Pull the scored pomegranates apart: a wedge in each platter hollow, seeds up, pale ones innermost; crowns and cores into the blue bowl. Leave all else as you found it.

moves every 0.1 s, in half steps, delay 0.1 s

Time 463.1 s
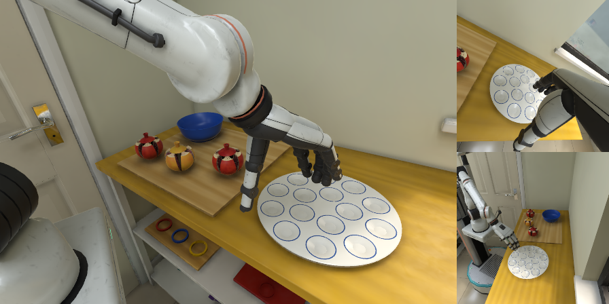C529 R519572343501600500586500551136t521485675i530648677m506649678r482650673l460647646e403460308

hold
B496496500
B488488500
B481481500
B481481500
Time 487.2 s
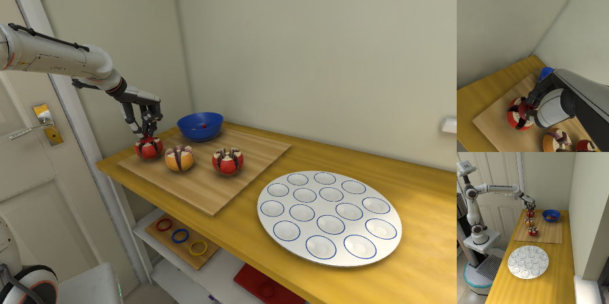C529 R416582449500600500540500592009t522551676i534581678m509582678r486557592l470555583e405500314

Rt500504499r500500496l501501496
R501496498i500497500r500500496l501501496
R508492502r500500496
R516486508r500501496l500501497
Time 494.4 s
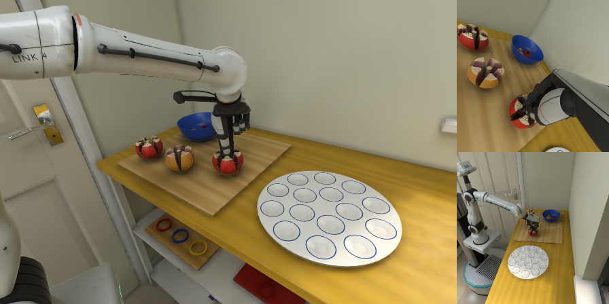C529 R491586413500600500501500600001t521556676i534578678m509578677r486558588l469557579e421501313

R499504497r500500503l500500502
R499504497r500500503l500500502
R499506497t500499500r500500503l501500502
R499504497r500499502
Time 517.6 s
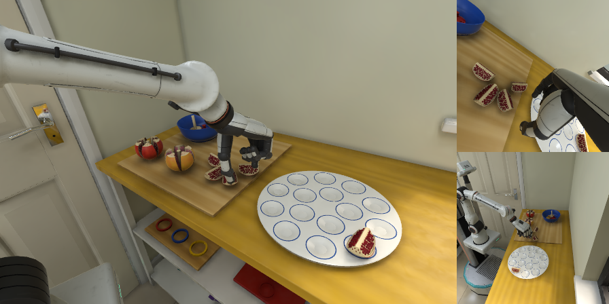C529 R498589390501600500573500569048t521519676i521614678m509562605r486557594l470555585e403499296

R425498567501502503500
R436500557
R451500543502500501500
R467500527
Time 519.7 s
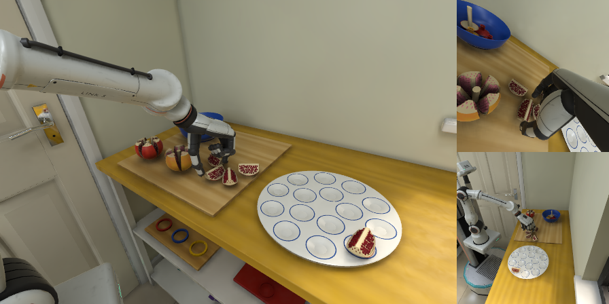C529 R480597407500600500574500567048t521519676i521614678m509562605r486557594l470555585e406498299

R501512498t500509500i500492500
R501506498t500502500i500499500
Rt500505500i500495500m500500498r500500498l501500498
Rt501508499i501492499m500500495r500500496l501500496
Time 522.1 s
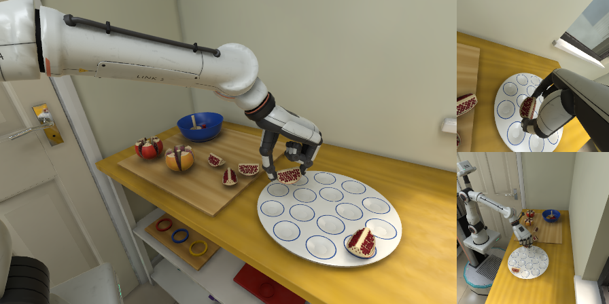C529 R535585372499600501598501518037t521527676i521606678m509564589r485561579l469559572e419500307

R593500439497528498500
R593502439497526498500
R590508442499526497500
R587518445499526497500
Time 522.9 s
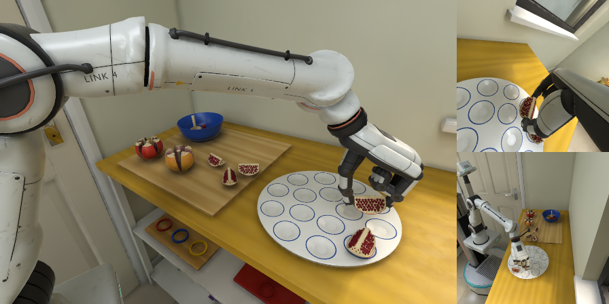C529 R570591349499600500598501483037t521527676i521606678m509564589r485561579l469559572e443508313

R524542484499508497500
R509526493
R501516498t501506500i501495500
R497506501t500502500i500498500
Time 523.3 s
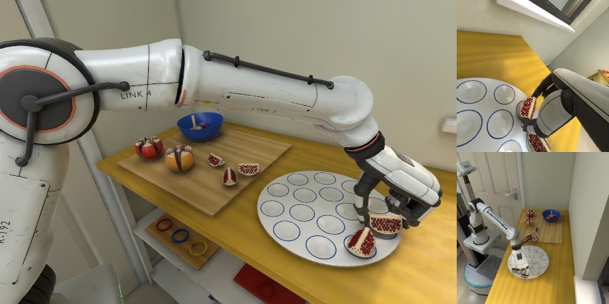C529 R577601345499600501597501476037t521527676i521606678m509564589r485561579l469559572e449512314

R497504501t500499500i500501500
Rt500498500
R500500500t500498500i500502500
Rt500498500i500502500
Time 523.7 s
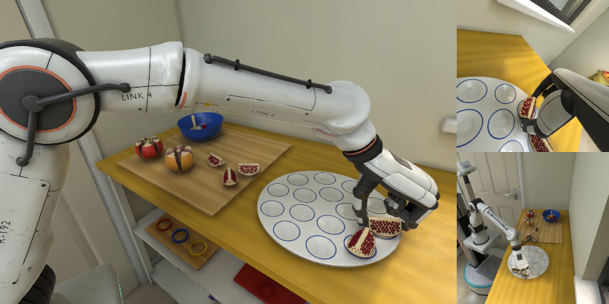C529 R577602345500600500597500476040t521525677i521608678m509564589r485561579l469559572e449512314

R498498499t500495500i500505500m500499502r500499502l500499502
Rt500495500i500505500m500499508
Rm500497511r500497508l501497507
Rm500499510r500498506l501498504
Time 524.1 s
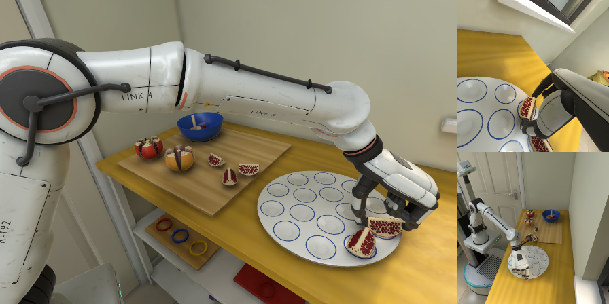C529 R577602345500600500597500476047t521520677i521613678m509563595r486560582l468558574e449512314

R496498500m500500507l501498507
Rm500501504r500500503l501499506
Rm500500503
Rr500500503
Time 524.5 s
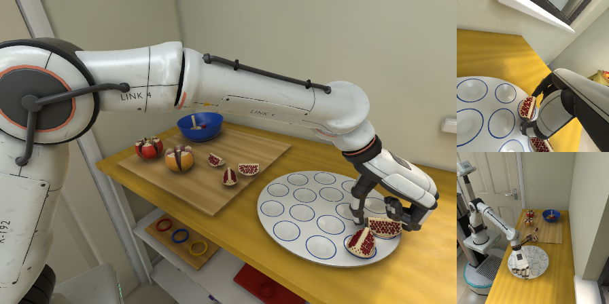C529 R576602345500600500597500476048t521519677i521613678m509562604r486558589l469555583e449512314

Rr500500503l501500501
R498492499r500500503
R498480499r500500503
R495464504r500499502
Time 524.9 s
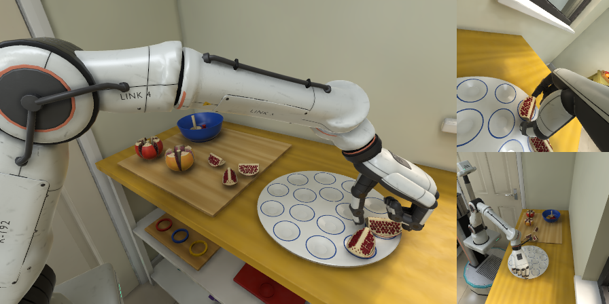C529 R576601345500600500597500476048t521519677i521613678m509562605r486558592l470555584e449512314

R486452512
R470448526
R452454541498498499500
R438470554
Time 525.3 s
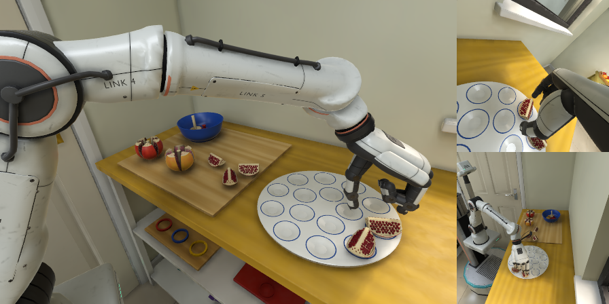C529 R571590351500600500597500476048t521519677i521614678m509562605r486557594l470555584e443508314

R427484568500498500500
R422496572501498503500
R418500575501496503500
R420500571
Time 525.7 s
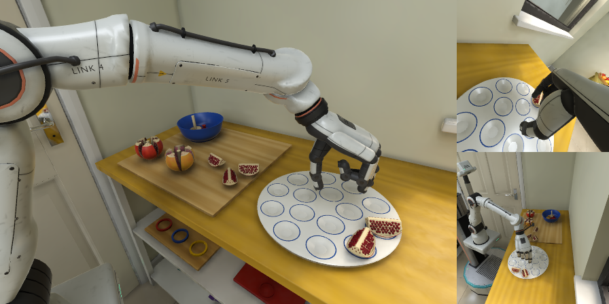C529 R556589364501600500597499477048t521519677i521614678m509562605r486557594l470555584e435506316

R418498575
R416498574501496503500
R419498573
R420500571
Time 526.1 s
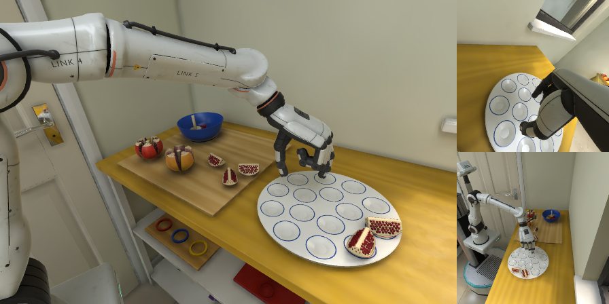C529 R537589383501600500598499480048t521519677i521614678m509562605r486557594l470555584e426503318

R419500573499498502500
R418500575499496502500
R419500573501496503500
R424500569
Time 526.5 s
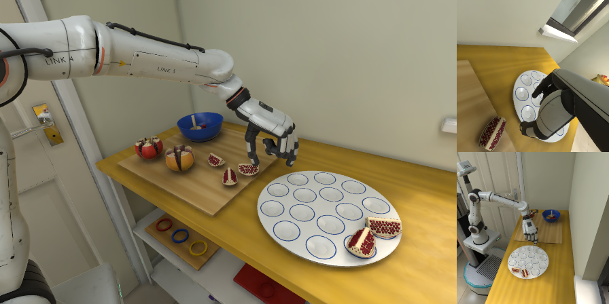C529 R519589399501600499598499482048t521519677i521614678m509562605r486557594l470555584e422503321

R434500560501498503500
R450500545
R466498529502498501500
R482498515
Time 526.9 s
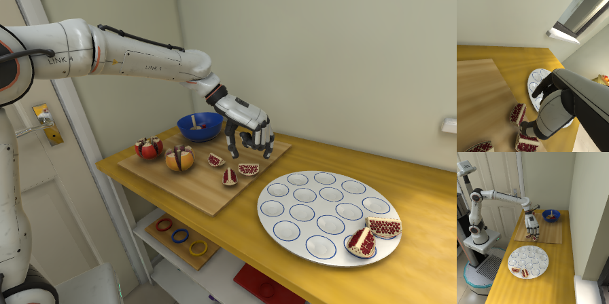C529 R508589410501600499598499483048t521519677i521614678m509562605r486557594l470555584e421504324

R493500503
hold
hold
hold
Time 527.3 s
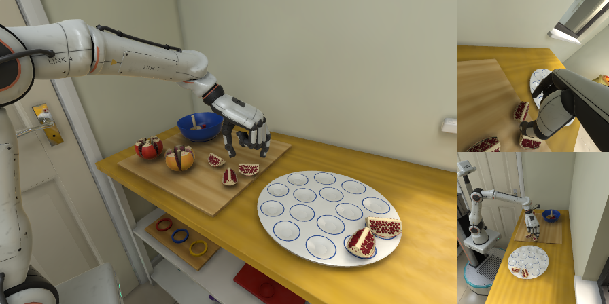C529 R507589411500600500599500483048t521519677i521614678m509562605r486557594l470555584e421504324

hold
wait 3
R502508497
R502522497500502500500
R499538497500504500500
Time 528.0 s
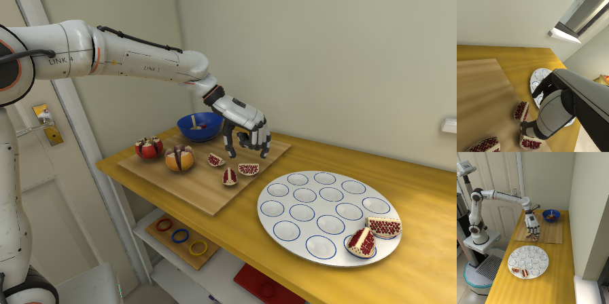C529 R507591410500600500598500483048t521519677i521614678m509562605r486557594l470555584e421504325

R499546497
R499538497
R499522497t500503500i500497500
R499510497t500509500i500492500
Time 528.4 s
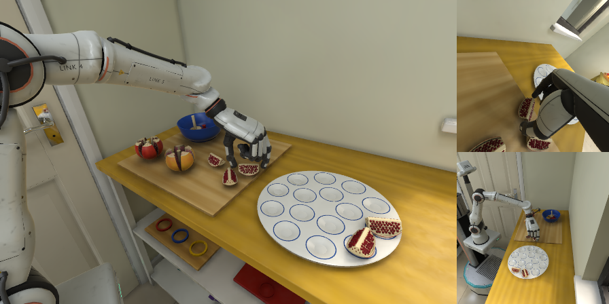C529 R507600410500600500598500481047t521519677i521613678m509562605r486557594l470555584e422505327

R499506497t500502500i500499500
Rt500505500i500496500m500500498r500501498l500500499
Rt501508499i501492499m500499495r500500496l501500496
Rr500500496
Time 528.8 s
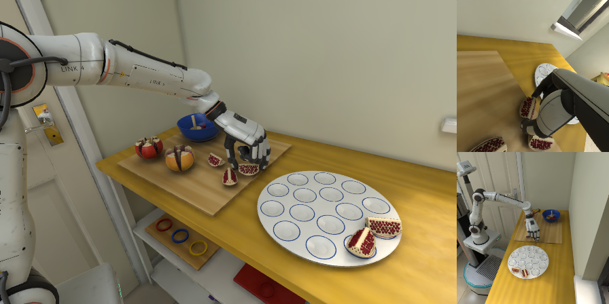C529 R507601410500600500598500481038t521525677i521607678m509562603r486557592l470555583e422505327

Rt500508499i501492499m500500495r500500496l501501496
R502496497m500500495r500500496l501501496
R509492493500502500500m500500496r500501496
R518484485500504500500m500500496r500501496l500501497
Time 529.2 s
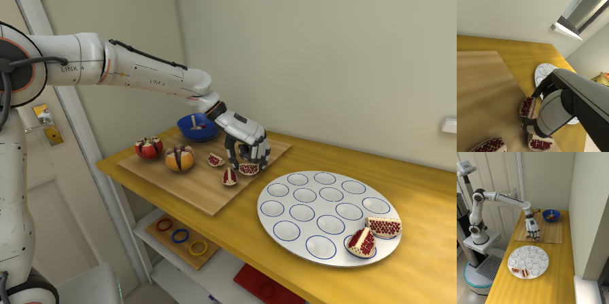C529 R508600410500600500598500481036t521527676i522606678m509561596r486557586l470556578e423505327

R536472475502506501500m500500496r500501496l500501497
R553460466502508501500m500500496r500501496l500501497
R567456458500512500500m500501496r499501497l500501497
R578460451500514500500
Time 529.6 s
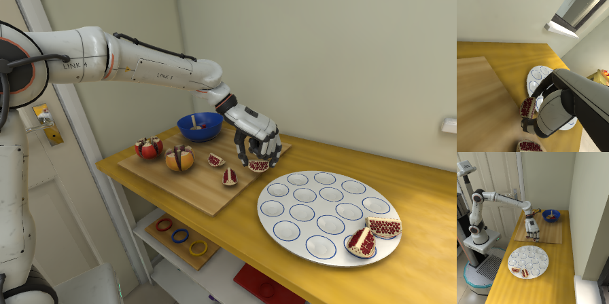C529 R519593403500600500597500474036t521527676i522606678m509562591r486558582l470558574e425505326

R586470446500514500500t501507499m500502498r499502498l500501499
R588482443498514499500
R590492442499512497500
R593496442499512497500r500502499
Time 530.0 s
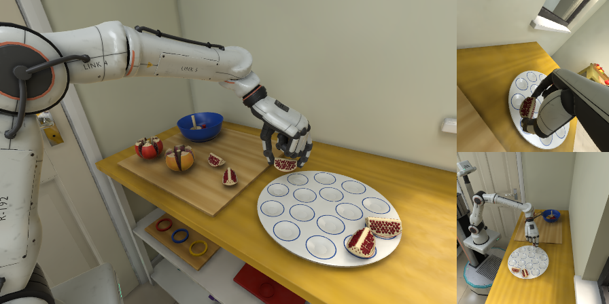C529 R535589393499600500594501466037t522527676i522606678m509563589r485560580l469559573e431507326

R590498442499514497500
R590498442499514497500
R593498442501514498500
R593500442501514498500
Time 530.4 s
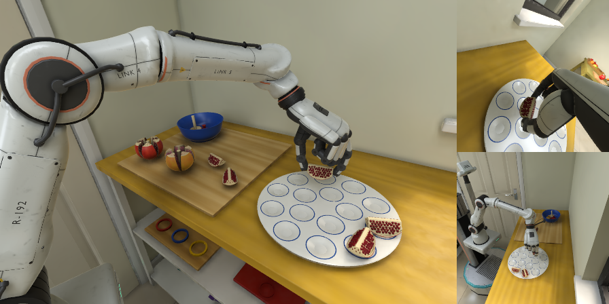C529 R558589379499600500590501455037t522527676i522606678m509563589r486561580l469559573e444513328

R589506444499514497500
R586514446499512497500
R577526453499512497500
R563538461499510497500
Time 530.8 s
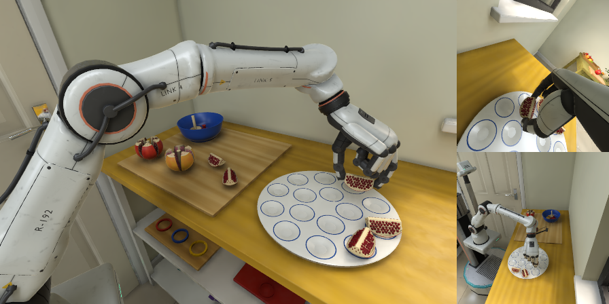C529 R577592367499600500585501447037t522527676i522606678m509564589r486561580l469559573e458522329

R540542475499506497500
R523536486499504497500
R508524495
R501514498t500505500i500495500
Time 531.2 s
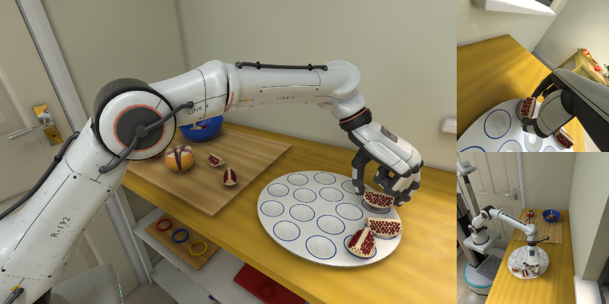C529 R584600364499600500583501444037t522527676i522606678m509564589r486561580l469559573e463527330

R498506499t500502500i500498500
R497504501501500498500t500499500i500501500
Rt500499500
Rt500498500i500502500
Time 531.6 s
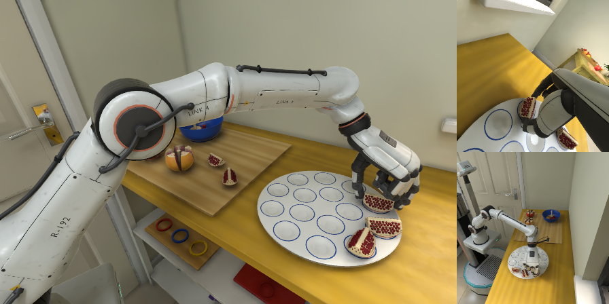C529 R584602364500600500583500444039t521525677i522608678m509564589r486561580l469559573e462527330

Rt500498500i500502500
Rt500494500i500506500m500499502r500499502l500499502
Ri500505500m500499508r500500505l501498505
Rm500499508r500499506l500498504
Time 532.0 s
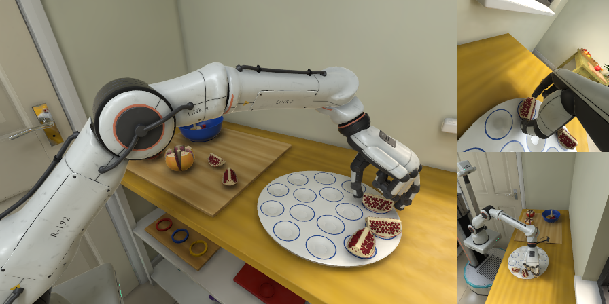C529 R584602364500600500583500444045t521521677i521612678m509563591r486560581l469558574e462527330

Rm500500509r500499504l501498508
Rm500500508r500496506
Rm500500506r500497506l501499505
Rm500500504r500498505l501500503
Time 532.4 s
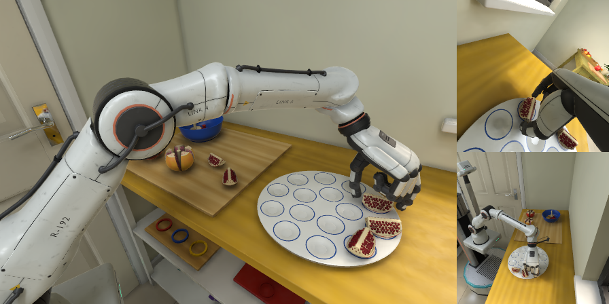C529 R584602364500600500583500444048t521519677i521614678m509562603r486557589l469556582e462527330

Rr500500503
hold
R498492499r500501501
R498480499
R492466502r500500501
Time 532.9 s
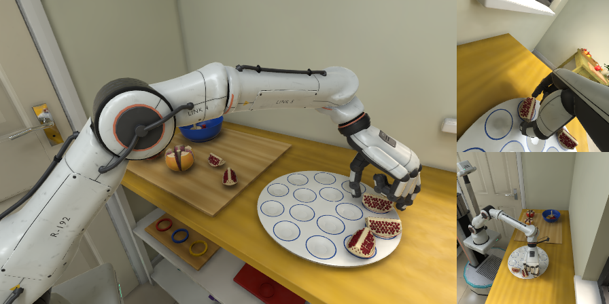C529 R584601364500600500583500444048t521519677i521614678m509562605r486557593l470556585e462527330

R480452509
R464450521500502500500
R443454533
R425470544499504502500
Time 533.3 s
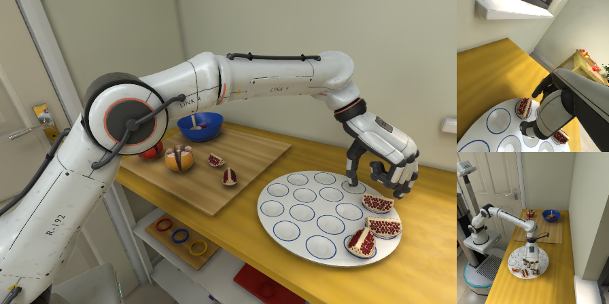C529 R578591367500600500582500443048t521519677i521614678m509562605r486557594l470556585e457522330

R414486551
R406496556499504502500
R403498556
R403498556500504500500
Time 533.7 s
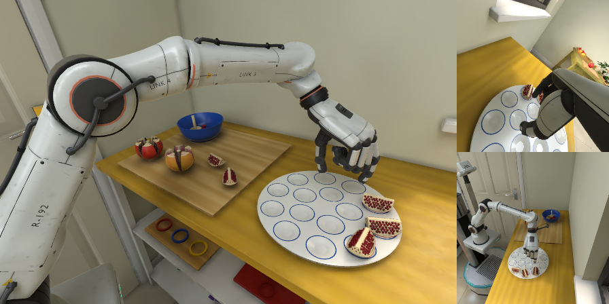C529 R562589377500600500581500441048t521519677i521614678m509562605r486557594l470556585e449517331

R403500556
R403500556499504502500
R403500556
R404500555500504504500
